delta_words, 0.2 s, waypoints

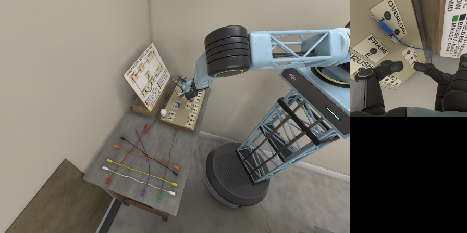R 118 814 855, -23 81 54, -56 -57 60, 23, tips 0 -24 158, 30 124 157, 0 22 160, -30 124 157. Base. Camera 1732, 5 79 61, 100 -6 0

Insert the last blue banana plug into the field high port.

R left 12 down 1 near 20 tipaway 4 ccw 9 tipright 13 open 1t500500500i500500500m500500500r500500500 B500500500
